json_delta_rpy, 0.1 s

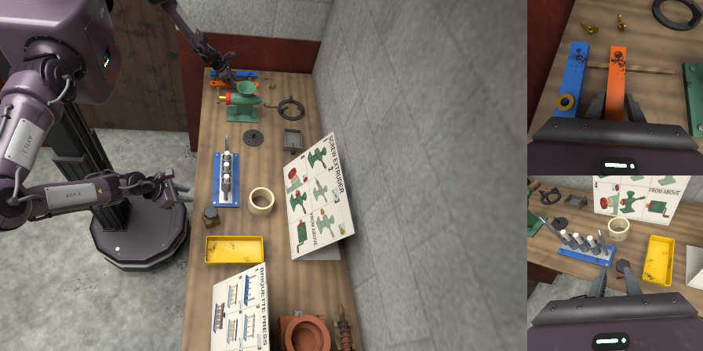R 354 -265 217, 66 26 -71, 38 -93 0, 31. L 511 513 27, 62 4 -79, 6 -100 0, 38. Base. Camera 481 -790 1162, 12 54 -83, 99 -3 12

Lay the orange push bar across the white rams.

{"left": {"position": {"x": 0.1, "y": -0.8, "z": -0.6}, "grip": 0.00}}
